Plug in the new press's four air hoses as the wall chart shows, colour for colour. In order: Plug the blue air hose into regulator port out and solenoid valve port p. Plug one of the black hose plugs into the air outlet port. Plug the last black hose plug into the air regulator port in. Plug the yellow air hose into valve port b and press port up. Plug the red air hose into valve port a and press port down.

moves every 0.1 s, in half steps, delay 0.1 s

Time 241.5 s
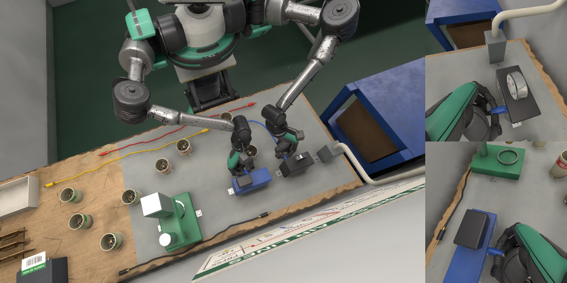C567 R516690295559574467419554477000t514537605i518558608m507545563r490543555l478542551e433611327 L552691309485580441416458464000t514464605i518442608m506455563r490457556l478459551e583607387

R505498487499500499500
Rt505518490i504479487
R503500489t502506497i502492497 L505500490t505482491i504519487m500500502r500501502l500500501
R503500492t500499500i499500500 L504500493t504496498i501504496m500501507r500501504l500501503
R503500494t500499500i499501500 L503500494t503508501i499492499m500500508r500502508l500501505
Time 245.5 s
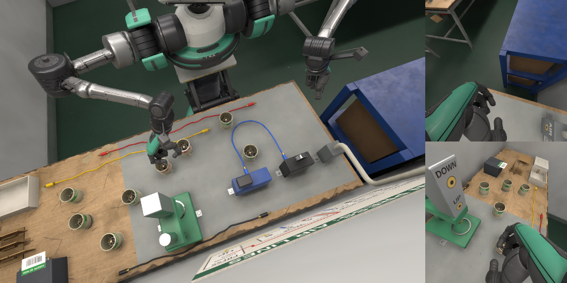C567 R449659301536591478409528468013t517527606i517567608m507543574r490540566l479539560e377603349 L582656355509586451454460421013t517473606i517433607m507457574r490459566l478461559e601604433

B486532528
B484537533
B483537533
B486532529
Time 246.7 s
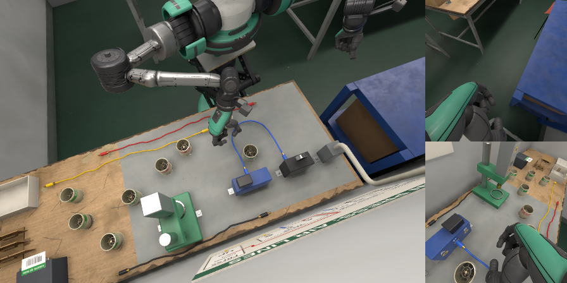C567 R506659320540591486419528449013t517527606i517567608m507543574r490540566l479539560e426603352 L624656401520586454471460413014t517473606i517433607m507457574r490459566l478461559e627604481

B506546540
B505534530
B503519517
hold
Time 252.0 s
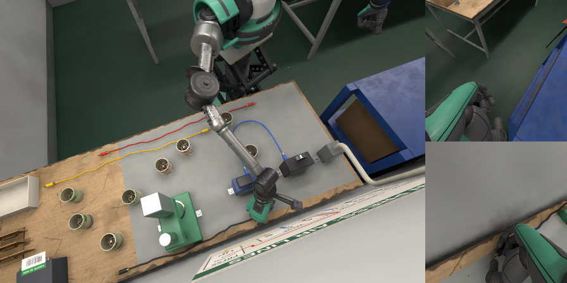C567 R532699261538592513452531418013t517527606i517567608m506543573r490540566l479539560e479624343 L650656428525586456483460410014t517473606i517433607m507457574r490459566l478461559e642604507

R490504512504454499500m500501502
R487504510501454499500m500500501
R487504510499452499500
R487504507499452499500m500500499
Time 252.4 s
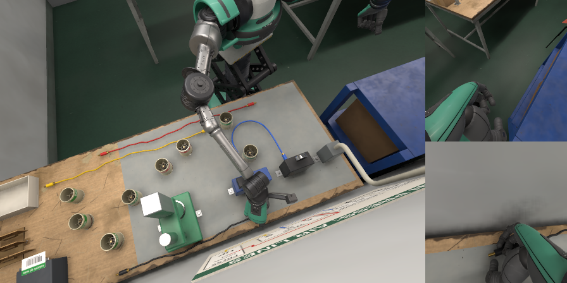C567 R530699263531591526482533407014t517527606i517567608m506544575r490540566l479539560e475626344 L650656428525586456483460410014t517473606i517433607m507457574r490459566l478461559e642604507

R487504504497454500500
R486506502492458500500
R486506500486460497500
R486506497479464495500
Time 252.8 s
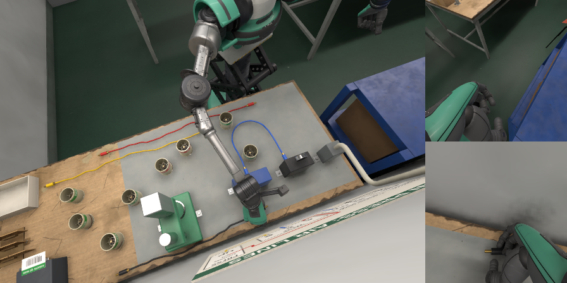C567 R527699264522593531513529405014t517527606i517567608m506544574r490540566l479539560e473628345 L650656427525586456483460410014t517473606i517433607m507457574r490459566l478461559e642604507

R486508497478470494500
R490508498485482495500
R494508500493492498500
R497508500499496499500
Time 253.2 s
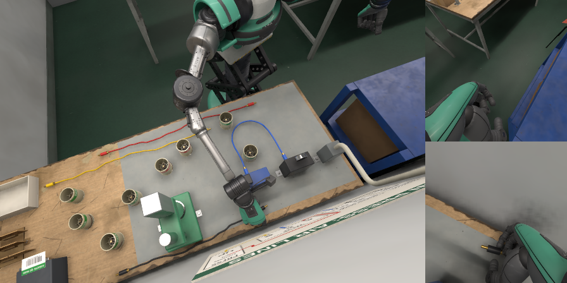C567 R524701263519596522534514407013t517527606i517566607m506544574r490540566l479539560e467630346 L650656428525586456483460410014t517473606i517433607m507457574r490459566l478461559e642604507

hold
R499506501
Ri499502502
R499504501t500503500i500499502
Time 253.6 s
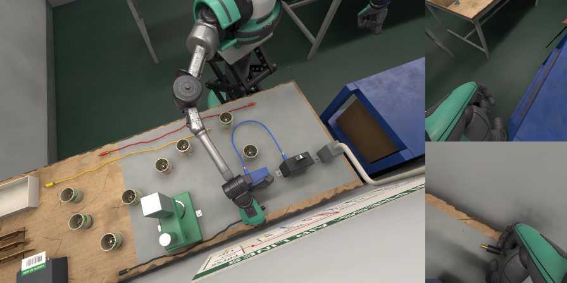C567 R524701263520596521536513407013t517527606i518566607m506544574r490540566l479539560e466630347 L650656428525586456483460410014t517473606i517433607m507457574r490459566l478461559e642604507

R500502503t500505500i500497501
R501498501i500496501
Rt500503500i500495500
Rt500502500i500495500
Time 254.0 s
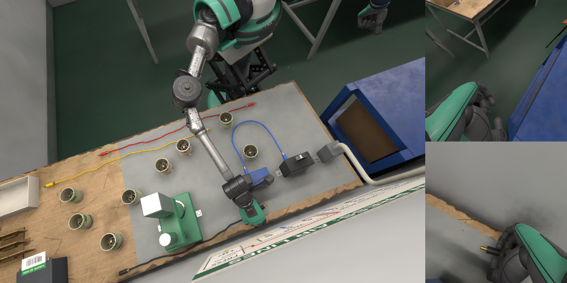C567 R524701263520596521535513407007t517531606i518563608m506544574r490540566l479539560e466630347 L650656427525586456483460410014t517473606i517433607m507457574r490459566l478461559e642604507

Rt500502500i500495500
Rt500502500i500495500
Rt500501500i500499500
Rt501509495i502491494m500500499r500500499l500500498
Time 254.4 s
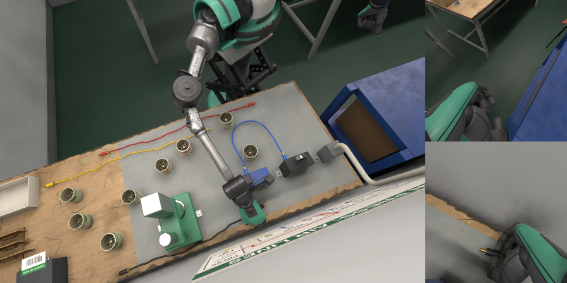C567 R524701263520596522535514407003t517533607i518558608m506544574r490540566l479539560e466630346 L650656427525586456483460410014t517473606i517433607m507457574r490459566l478461559e642604507

Rt503519488i504483487m500500497r500500497
Rt504525483i506477482m500500497l501500497
Rm500500497r500500497
Rt502524484i505476483m500500497r500500497l501501497
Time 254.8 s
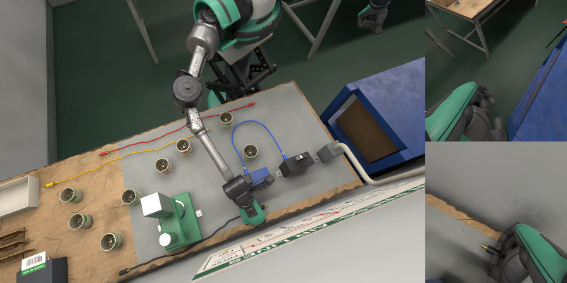C567 R524701263520596522535514407000t519535605i519557607m506544571r490540563l479539557e466630346 L650656427525586456483460410014t517473606i517433607m507457574r490459566l478461559e642604507

Ri506476483m500500497r500500497
Ri506476482m500500497r500500497l500500498
Rt502524483m500500497r500500497l500500498
hold
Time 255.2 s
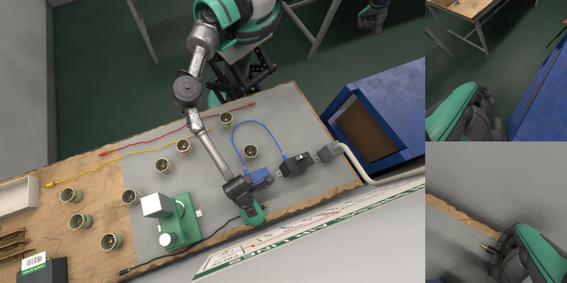C567 R524701263520596522535514407000t519536606i518557608m506544567r490540560l479539554e466630346 L650656427525586456483460410014t517473606i517433607m507457574r490459566l478461559e642604507

Ri506476481m500500497r500501498l500501498e501492499
R499492501500502500500
R500484503500504500500
R500472503501508501500m500501499r499501499l500501499
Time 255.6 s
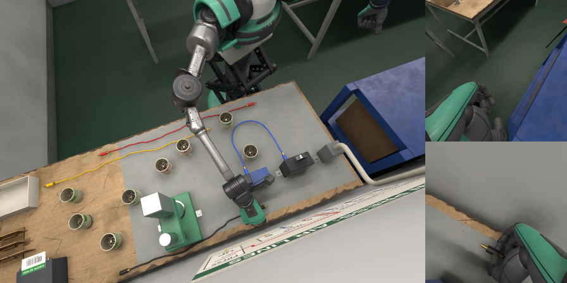C567 R524700263520596521535514407000t519536606i518557608m506544564r490541558l479540552e466629346 L650656427525586456483460410014t517473606i517433607m507457574r490459566l478461559e642604507

R497458503503512500500
R500444506504518499500
R501434507504524496500r500501499l500501499
R501424507505530490500
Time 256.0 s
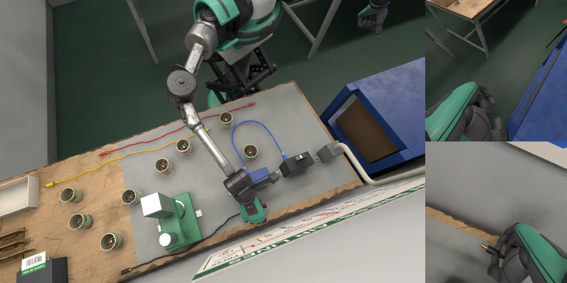C567 R524690264523595521524516404000t519536606i518557608m506545563r490541557l478541551e463625347 L650656427525586456483460410014t517473606i517433607m507457574r490459566l478461559e642604507

R503418509505532487500
R503412509503530489500
R504408510503524492500
R504406510503516492500
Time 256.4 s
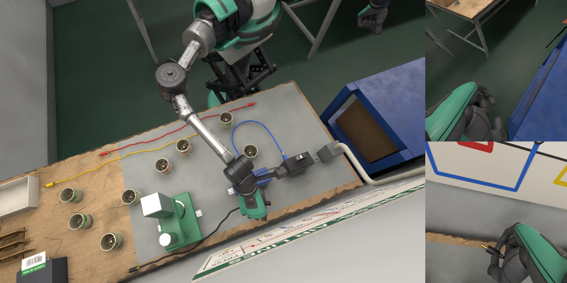C567 R525672265535592517504516401000t519536606i518557608m506545563r490542556l478542551e457620350 L650656427525586456483460410014t517473606i517433607m507457574r490459566l478461559e642604507

R504406510502512493500
R503404511500510494500e491474505
R503402511500508494500
R503402511500506494500
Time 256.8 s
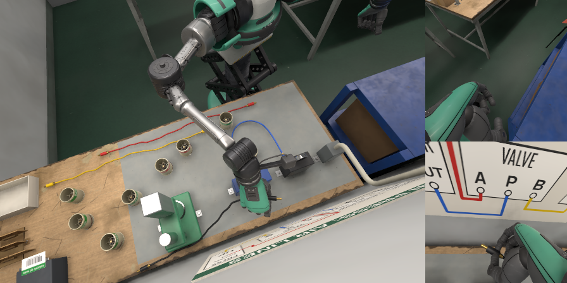C567 R526652268541590514496517402000t519536606i518557608m506545563r490542556l478542551e454616352 L650656427525586456483460410014t517473606i517433607m507457574r490459566l478461559e642604507

R503404511500506494500
R501404510500506494500
R500404511500506494500
R498404513
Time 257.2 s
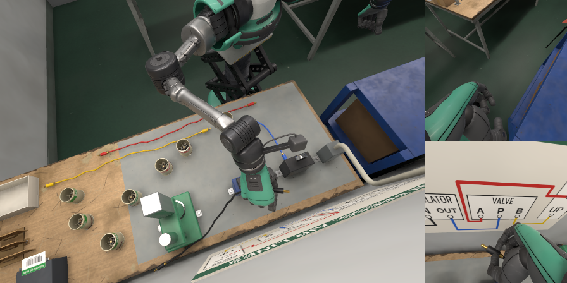C567 R526632270546588512492517402000t519536606i518557608m506545563r490542556l478542551e455611352 L650656427525586456483460410014t517473606i517433607m507457574r490459566l478461559e642604507

R495402513500504497500
R495402513500504497500e518462502
R495404513499504496500
R491406514499504496500
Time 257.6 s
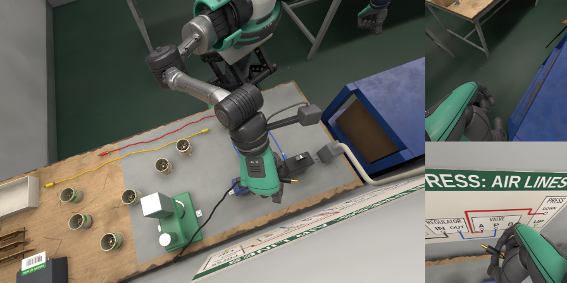C567 R526611272548587510489517402000t519536606i518557608m506545563r490542556l478542551e458605352 L650656427525586456483460410014t517473606i517433607m507457574r490459566l478461559e642604507

R487410518499504493500
R481418521499504490500t501523483i506476480r500501500
R475428523499506490500
R477446519499506490500
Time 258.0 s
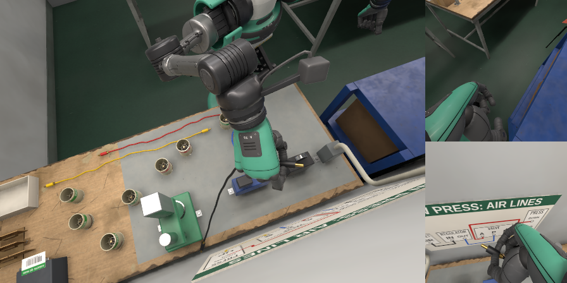C567 R523593276554584508487517402000t519536606i518557608m506545563r490543556l478542551e460599353 L650656427525586456483460410014t517473606i517433607m507457574r490459566l478461559e642604507

R484464512499504493500
R493482507
hold
hold
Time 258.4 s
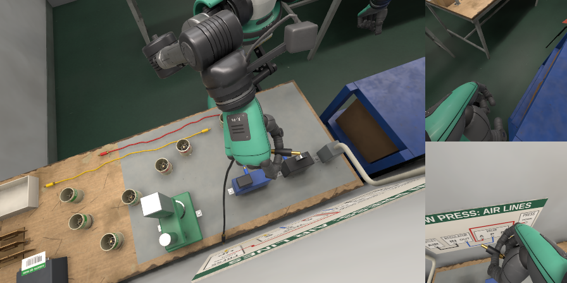C567 R520586279557582506485517403000t519536606i518557608m506545563r490543556l478542551e458597354 L650656427525586456483460410014t517473606i517433607m507457574r490459566l478461559e642604507

hold
hold
hold
R486498505500504500500
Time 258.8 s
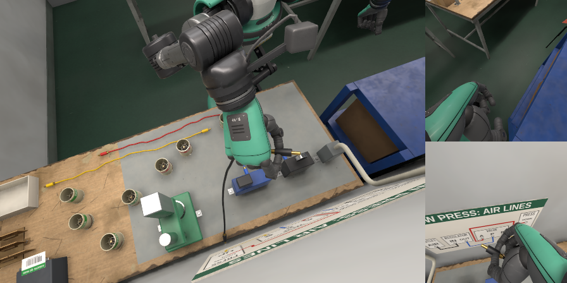C567 R520586279557582506485517403000t519536606i518557608m506545563r490543556l478542551e458597354 L650656427525586456483460410014t517473606i517433607m507457574r490459566l478461559e642604507

R470498512500506497500
R446498521499510496500
R424500528499514496500
R411500534500518494500
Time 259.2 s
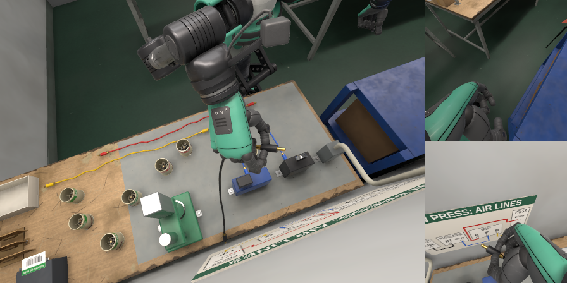C567 R512586282559581502480517403000t519536606i518557608m506545563r490543556l478542551e453600356 L650656427525586456483460410014t517473606i517433607m507457574r490459566l478461559e642604507

R411498537499518493500
R420500546500518494500
R432502556502520496500
R447500572503522494500t500523484i506475479
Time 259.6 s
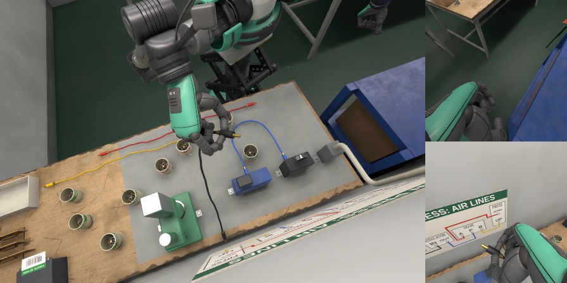C567 R494586290563577493468517407000t519536606i518557608m506545563r490543556l478542551e441609361 L650656427525586456483460410014t517473606i517433607m507457574r490459566l478461559e642604507

R460500582503522494500
R467502587506522494500
R472504584507522496500
R483504563506516497500
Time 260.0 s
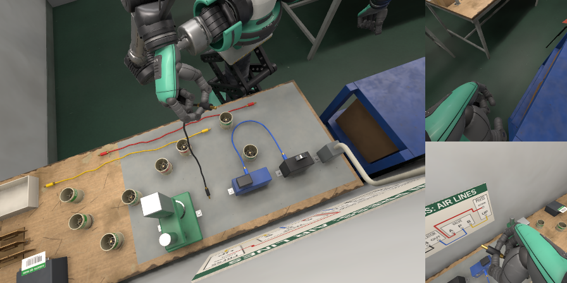C567 R485587307564575483453521414000t518536606i519557608m506545563r490543556l478542551e434617367 L650656427525586456483460410014t517473606i517433607m507457574r490459566l478461559e642604507

R493502539504510499500
R498502527504506499500e494500508
R496502525504506499500e493498510
R494504525504506499500
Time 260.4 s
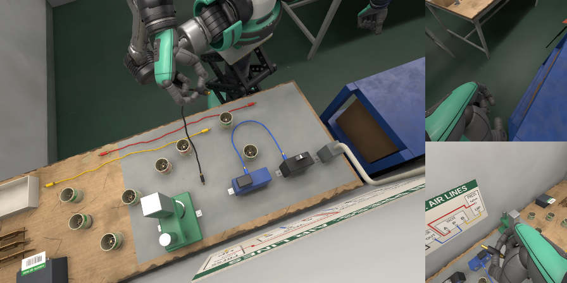C567 R484587315564574480447524419000t518536606i519557608m506545563r490543556l478542551e432620369 L650656427525586456483460410014t517473606i517433607m507457574r490459566l478461559e642604507

R494504525504506499500
R496502525504508499500
R496502528504508499500e485490522
R498500524503506500500e484488526
